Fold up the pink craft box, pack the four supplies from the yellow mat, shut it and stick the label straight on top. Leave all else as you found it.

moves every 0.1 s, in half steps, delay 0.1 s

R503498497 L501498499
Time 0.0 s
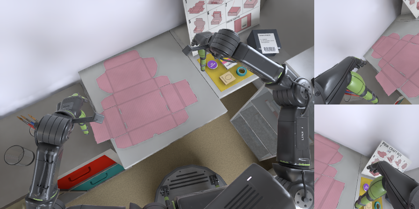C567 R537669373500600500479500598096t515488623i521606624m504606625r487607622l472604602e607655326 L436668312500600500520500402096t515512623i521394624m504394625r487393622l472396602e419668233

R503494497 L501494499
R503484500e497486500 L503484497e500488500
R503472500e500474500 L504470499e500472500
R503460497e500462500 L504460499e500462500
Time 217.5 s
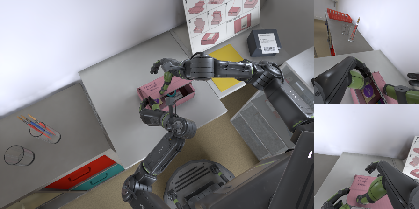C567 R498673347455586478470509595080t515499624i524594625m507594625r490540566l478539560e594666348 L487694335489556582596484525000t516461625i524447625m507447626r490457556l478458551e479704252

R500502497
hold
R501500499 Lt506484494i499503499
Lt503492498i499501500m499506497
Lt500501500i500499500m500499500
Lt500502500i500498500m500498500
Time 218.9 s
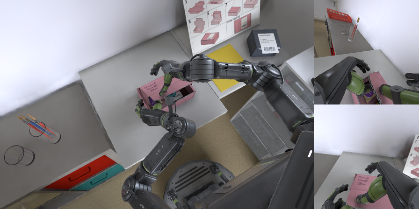C567 R498674347455586478470509595080t516499625i524594625m507594625r490540566l478539560e594667348 L487695336489557582596483524040t515481624i524426626m506425625r490459564l478460557e479705252

Lr500500502
Rt498499499 Ll501500501
Lr500500501e510506498
L503498500500498500500
L503496500499496499500l500501501e521510504
Rt498499500 L503496500e520508505
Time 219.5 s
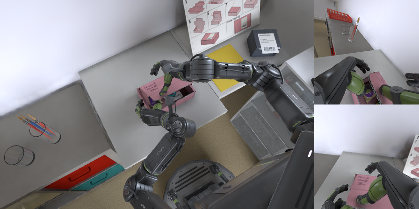C567 R498674347455586478470509595080t515499624i524594625m507594625r490540566l478539560e594667348 L487695336488557581595483525040t515481624i524426626m506426625r490459566l479460559e480705252

L503498500499498499500
L503496497
L504494493
Rt499500500 L507494484501504501500
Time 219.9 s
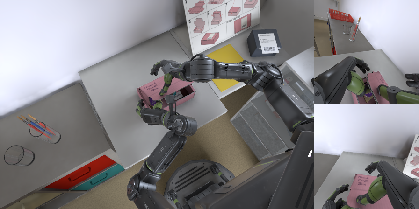C567 R498674347455586478470509595080t515499624i524594625m507594625r490540566l478539560e594667348 L488695336488558581595482527040t515481624i524426626m506426625r490460566l478461559e483706253

L512494473500510500500
Rt499501501 L513492463500518500500e501518462
L511494457500526500500e495520445
L495496456500534500500
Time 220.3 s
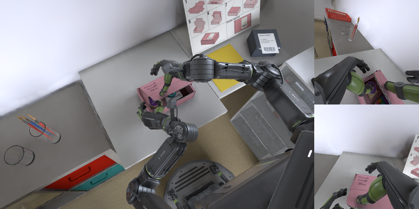C567 R498674347455586478470509595080t515499624i524594625m507594625r490540566l478539560e594667348 L490694331494558581597483519040t515481624i524426626m506426625r490460566l478461559e483708249

L474494461499542499500
L457492467499548499500
Rt499499499 L444492471501554499500t500501500i499499499m500499500
L445500485506556497500t500513500i499487499m500487500
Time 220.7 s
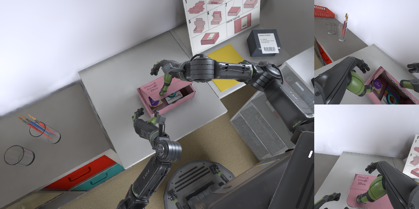C567 R498674347455586478470509595079t515500625i524594625m507594625r490540566l478539560e594667348 L486693323519558579598482489040t515481624i524426626m506426625r490460566l478461559e471707230

Rt499499499 L453510505511556491500t500524500i500475500m500475500
L462518525515554487500t500528499i500473500m500471500
R503498500500500500500t500498500 L467526540521552484500t500521498e454438467
L470528543521546484500i500491498e455438495
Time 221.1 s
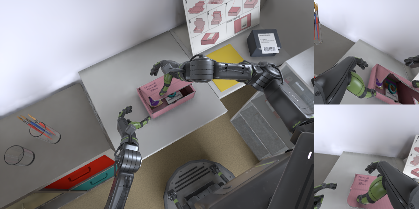C567 R498674347455586478470509595079t514500624i524594625m507594625r490540566l478539560e594667348 L477694323554550568583481448084t515502625i524403626m507403626r490460566l478461559e457693208

L471522536518534487500i500497499
L475518532514528491500e484484529
Rt500499500 L481520531511528491500e504516542
L485522538513532490500
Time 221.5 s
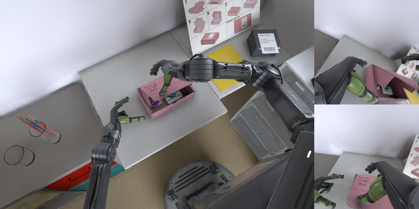C567 R497674347455586478470509595080t514499624i524594625m507594625r490540566l478539560e594667348 L472698331576535554562483424096t515512623i524395625m507394625r490460566l478461559e450684210

L490524545515534490500
L506520542513524493500
L520514534506510497500
L516508518
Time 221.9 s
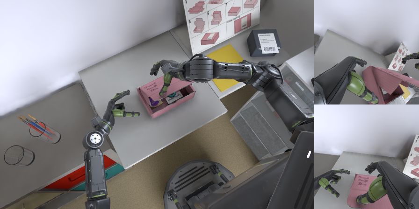C567 R497674347455586478470509595080t515499624i524594625m507594625r490540566l478539560e594667348 L470703339589524539543487410096t515512623i524395625m507394625r490460566l478461559e456693225

hold
hold
Rt500500499
L503498500
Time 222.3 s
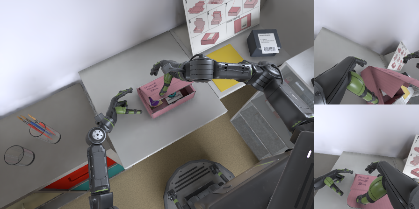C567 R498674347455586478470509595080t515499625i524594625m507594625r490540566l478539560e594667348 L472704341589524538542487410096t515512623i524395625m507394625r490460566l478461559e457694227

hold
Li500498499
Lt501504499i499493497m500497499r500500503
Rt500500501 Lt500512494i499484492m499489495r499496521l501503507
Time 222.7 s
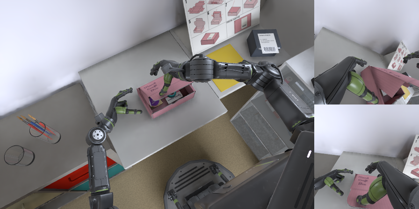C567 R498674347455586478470509595080t515499624i524594625m507594625r490540566l478539560e594667348 L472705342589524538542487410096t515512623i524396625m507394625r490460566l478461559e457694227

Lt499519489i498480488m498485491r497469545l498488535
Lt501519486i498481486m498480485r496428542l494450544
Lt501513489i499487488r497416518l490419521
Lt500507493m499490492r501441497l492428494
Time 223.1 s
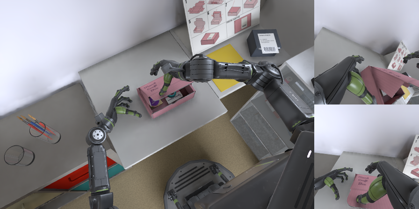C567 R498674347455586478470509595079t515500625i524594625m507594625r490540566l478539560e594667348 L472705342589524538542487410096t515532611i521376613m505376614r486415616l475436603e457694227

Lt497502497i500496496l496460482
Lt499501499r501491494l499485487
L507498501t500495505i500506505m500506505r500502503l502499500
Rt499499500 L521500510501496499500t501495505i500506505m500506505r500503503
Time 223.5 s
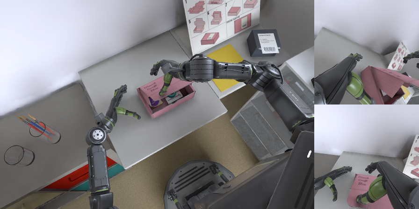C567 R498674347455586478470509595079t515500625i524594625m507594625r490540566l478539560e594667348 L472705342589524538542487410096t514536607i521370607m504370609r488372606l469377586e457694227

L536502518504494496500m500506505r500504504
L540502519504494496500t501497502i500501500m500501500r500502502
L540502519503494497500t500496502i500503501m500502500
Rt499499499 L543502519501494496500t500498502i500502502m500501501
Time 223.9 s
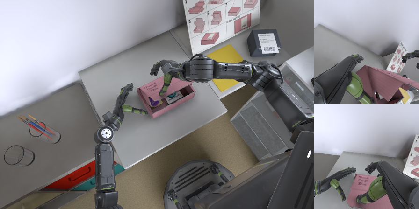C567 R498674347455586478470509595080t515499625i524594625m507594625r490540566l478539560e594667348 L479705346588521543546488412096t515530612i521376612m504376613r488376611l471381590e460697229

L539504518503494494500t500499500i500501501m500502501r500502501l501501501
L531502514503496497500t500503498i500499500m500500501
R504502496 L519500510501496499500t500497502i500504504m500505504r500504503l501504504
R508514489 Lt500496502i500504503
